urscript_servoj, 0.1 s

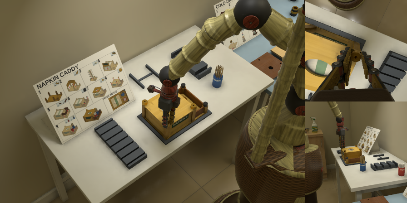R joints -54 12 38 100 0 30 -167, 325 400 123, 0 0 -100, -65 76 0, 23. Torso joints 294. Base. Camera -621 863 1447, 61 -25 -75, -38 -92 0
servoj([-0.9350, 0.2049, 0.6595, 1.7402, -0.0007, 0.5263, -2.9181])
rq_move(210)
set_torso([0.294])
set_base([0.000, 0.000, 0.0000])

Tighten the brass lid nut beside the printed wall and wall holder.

rq_move(230)
set_base([0.000, 0.000, 0.0002])
